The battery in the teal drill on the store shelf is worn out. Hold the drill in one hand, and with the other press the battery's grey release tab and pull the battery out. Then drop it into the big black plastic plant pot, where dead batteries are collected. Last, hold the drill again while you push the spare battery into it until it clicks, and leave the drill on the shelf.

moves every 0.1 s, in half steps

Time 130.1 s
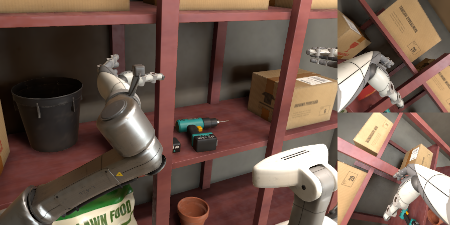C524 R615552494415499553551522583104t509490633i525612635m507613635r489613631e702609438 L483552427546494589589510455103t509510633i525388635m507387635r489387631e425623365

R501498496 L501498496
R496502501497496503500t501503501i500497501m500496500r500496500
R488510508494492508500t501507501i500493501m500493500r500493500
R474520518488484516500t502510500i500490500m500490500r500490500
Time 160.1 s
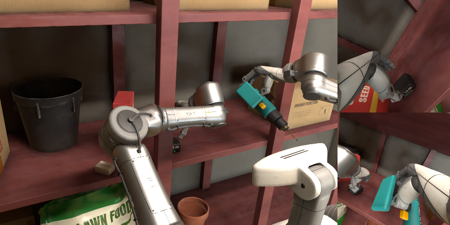C524 R574595509455588517454461580035t514522634i526574635m507574635r489574631e686601460 L513633514464593504528515405075t511495634i525404636m506403635r489403631e475592423

L498498494
hold
hold
L495508495
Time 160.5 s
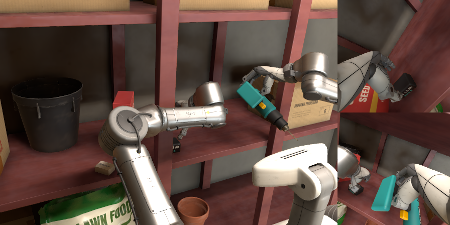C524 R574594509455588517454461580035t514522634i526574635m507574635r489574631e686601460 L513633514464593504528515405075t511495634i525404636m506403635r489403631e475592423

L489522497
L482538497
L479550498502502501500
L479552498
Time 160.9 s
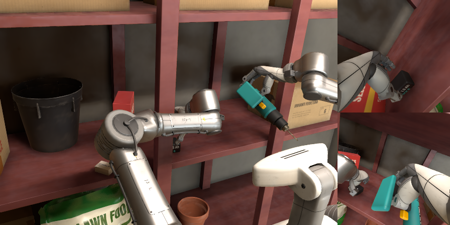C524 R574594509455588517454461580035t514522634i526574635m507574635r489574631e686601460 L510641514463593504527515405075t511495634i525404636m506403635r489403631e471596424

L480542497500500500500
L484532496e491516507
L491524496e495510504
L495512495
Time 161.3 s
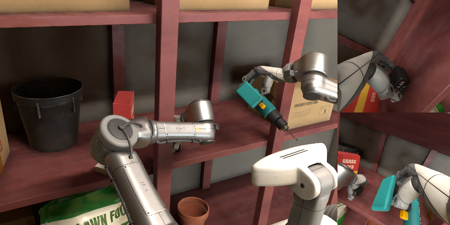C524 R574595509455588517454461580035t514522634i526574635m507574635r489574631e686601460 L507648515463593504527515405075t511495634i525404636m506403635r489403631e468599424

hold
hold
hold
Lt501496500i500502500m500504500r500503500
Lt501494500i500504500m500505500r500505500
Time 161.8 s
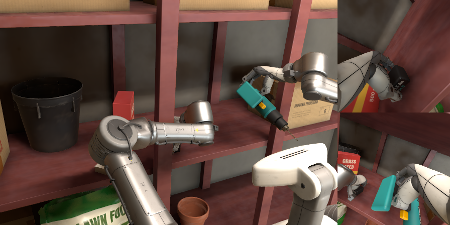C524 R574594509455588517454461580035t514522634i526574635m507574635r489574631e686601460 L507649515463593504527515405072t511493634i524405636m506405635r489404631e468599424

Lm500505500r500505500
Lt501495500i500504500m500505500r500505500
Lt501495500i500504500m500505500r500505500
Lt501495500i500504500m500505500r500505500
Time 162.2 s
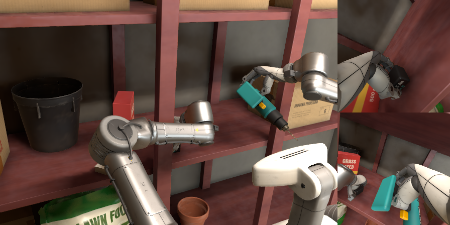C524 R574594509455588517454461580035t514522634i526574635m507574635r489574631e686601460 L507649515463593504527515405060t512487634i524410636m506412635r489411631e468599424

Lt501496500i500504500m500505500r500505500
Lt500501500i500505500m500505500r500505500
Lm500505500r500505500
Li500505500m500499500r499500500
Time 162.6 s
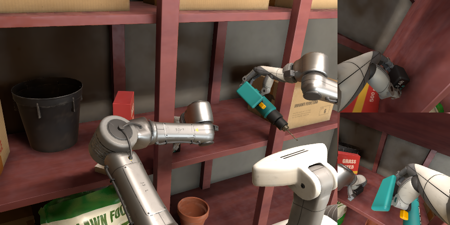C524 R574595509455588517454461580035t514522634i526574635m507574635r489574631e686601460 L507649515463593504527515405056t512488634i524415636m506417635r489416631e468599424

Li500505500r500499500
Li500505500
Lt501489499i500505499m500504499r500501500
Lt503468495i499515497m500510498r500504499
